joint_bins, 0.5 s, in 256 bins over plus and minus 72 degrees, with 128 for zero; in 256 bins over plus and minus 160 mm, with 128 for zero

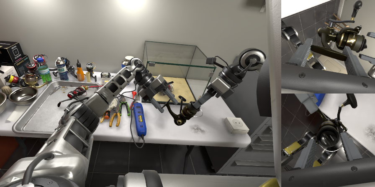R joints 86 48 -77 105 -79 78 -172, 444 -115 244, 5 42 -90, 75 -61 -25, 50. L joints 59 14 -46 64 -80 94 -156, 476 -13 189, -37 -72 -59, -13 -59 80, 63. Torso joints 379. Camera 36 144 579, 79 -7 -61, -1 -100 10

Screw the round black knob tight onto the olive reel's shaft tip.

128 128 128 128 128 127 129 18 128 128 128 128 128 128 128 123 128
